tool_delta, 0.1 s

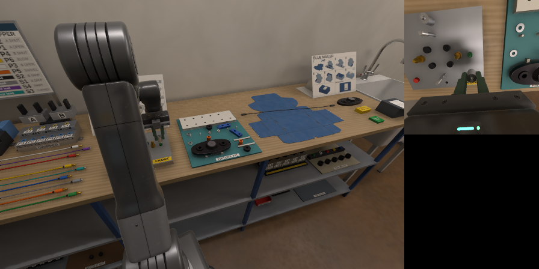R -194 515 611, 0 100 0, 96 0 28, 21. Camera 627, 0 63 77, 100 0 0

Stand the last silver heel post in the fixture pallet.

R468447502501500500489
